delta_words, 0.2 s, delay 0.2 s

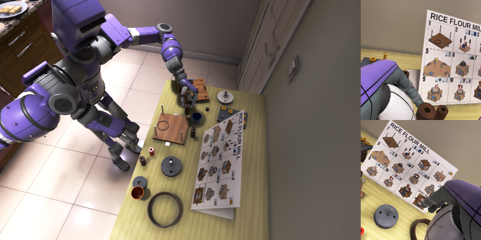R -206 612 332, 0 100 0, 97 0 -24, 96, tips 15 -12 123, 21 106 124, 4 106 125, -13 107 122. L 50 789 610, -15 66 -74, -98 -1 20, 11, tips 16 -28 124, 15 -62 125, 7 -45 63, -10 -43 56. Base. Camera 1786, 1 83 55, 100 -1 0

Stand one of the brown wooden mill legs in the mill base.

Rt500500500i500500500m500500500r500500500 L down 54 tipaway 0 close 11t501487497i501511497m500500500r500500500 B500500500
